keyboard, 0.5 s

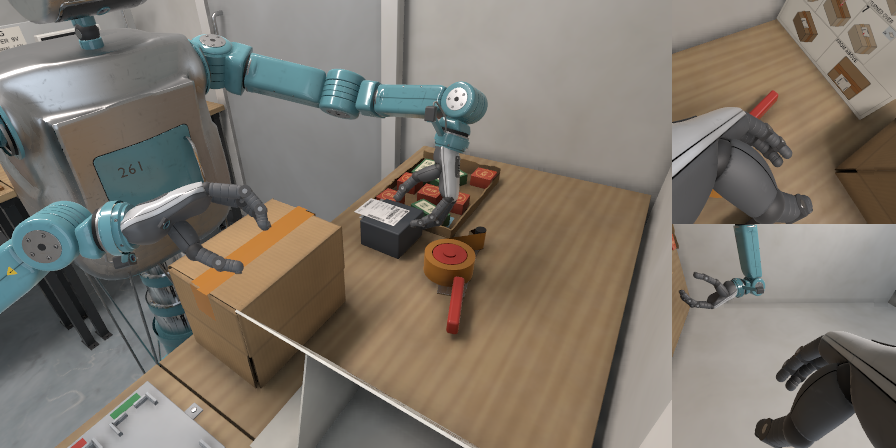R -131 310 415, 84 45 -31, 54 -58 61, 47, tips 15 16 124, 21 78 125, 4 78 125. L 115 455 695, -77 63 3, -48 -61 64, 46, tips 15 -16 124, 21 -77 126, 5 -77 126. Base. Camera 645, -4 57 82, 100 6 0

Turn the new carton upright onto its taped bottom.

R> a49 f48 w11 i26 q5 l1 L> a17 r32 w71 k31 q8 j9
